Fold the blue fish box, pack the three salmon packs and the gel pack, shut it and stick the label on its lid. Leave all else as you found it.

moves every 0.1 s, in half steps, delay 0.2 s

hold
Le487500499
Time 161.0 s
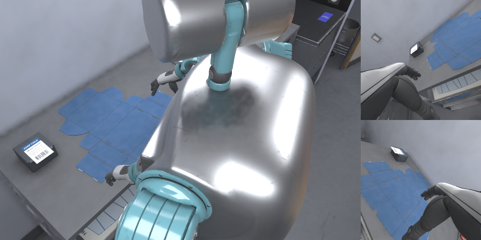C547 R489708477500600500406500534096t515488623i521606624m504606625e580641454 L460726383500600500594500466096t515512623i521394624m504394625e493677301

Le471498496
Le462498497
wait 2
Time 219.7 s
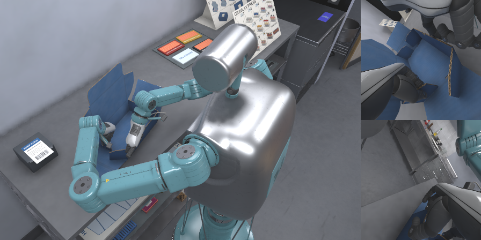C547 R456746437481598509467502406029t517517607i516577607m506543574e520719503 L425750449474597498462488408000t511461624i521449626m504449623e439695359

Rt500499503i500503505m500500503
Rt501493511i500511514m499501518
Rt498483516i502521516m498520540
Rt492476513i504523511m498550546 Lm501506498
Rt498479506i505513504m499561533
Rt498488501i504504501
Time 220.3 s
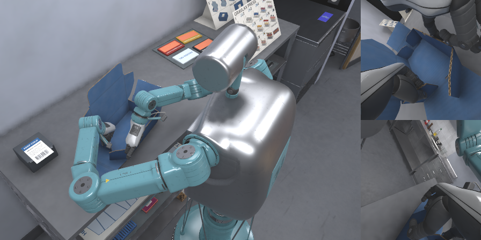C547 R456746437481598509467502406042t519510617i516589621m505544592e520719503 L425750449474597498462488408000t511461624i521449626m504449623e439695359

Rt502493499i502503500m500523501
Rt500495498
Rt497496498
Rt495497499
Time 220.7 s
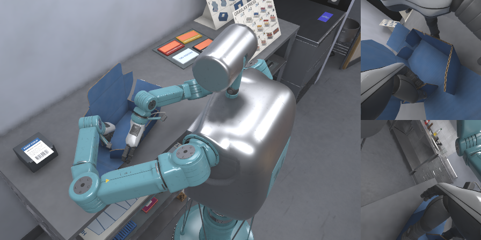C547 R456746437481598509467502406096t518489624i521604625m504604626e520719503 L425750449474597498462488408000t511461624i521449626m505449623e439695359

Rt496498499
Rt496499500
Rt495501500
Rt495502500
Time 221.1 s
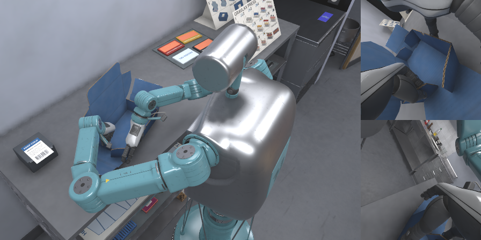C547 R456746437481598509467502406096t518485622i521604625m504606626e520719503 L425750449474597498462488408000t511461624i521449626m505449623e439695359

Rt495503500
Rt495503500
Rt495503500
Rt495504501
Rt494504501
Rt494505501
Rt495504501
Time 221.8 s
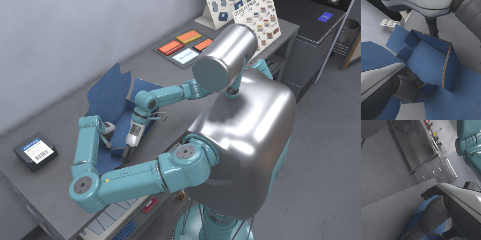C547 R456746437481598509466502406096t516488622i521604625m504606626e520719503 L425750449474597498462488408000t511461624i521449626m505449623e439695359

Rt495504500
Rt495504500
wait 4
Rt495501499
hold
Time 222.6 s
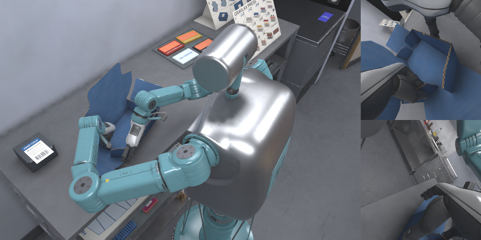C547 R456746437481598509466502406096t516492623i521604625m504606626e520719503 L425750449474597498462488408000t511461624i521449626m505449623e439695359

hold
Rt494502500
hold
Rt493503500
Rt494503500
